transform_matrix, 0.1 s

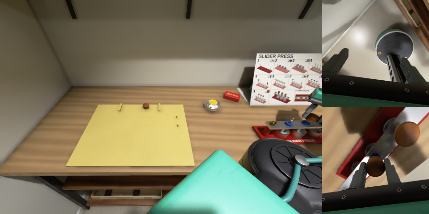R 42 -804 128, 0 -1 -100, -97 -24 0, 36. L 349 353 327, 0 0 -100, 0 -100 0, 110. Base. Head -37 42. Camera 117 -50 539, 60 -45 -66, -61 -80 0
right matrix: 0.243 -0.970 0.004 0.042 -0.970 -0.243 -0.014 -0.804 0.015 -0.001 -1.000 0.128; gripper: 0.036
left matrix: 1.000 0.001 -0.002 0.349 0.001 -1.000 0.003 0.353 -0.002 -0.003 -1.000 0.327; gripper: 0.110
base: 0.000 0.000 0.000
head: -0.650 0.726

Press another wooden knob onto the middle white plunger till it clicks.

right matrix: 0.243 -0.970 0.001 0.042 -0.970 -0.243 -0.009 -0.806 0.009 0.001 -1.000 0.134; gripper: 0.026
left matrix: 1.000 0.000 -0.001 0.349 0.000 -1.000 0.005 0.351 -0.001 -0.005 -1.000 0.329
head: -0.647 0.726
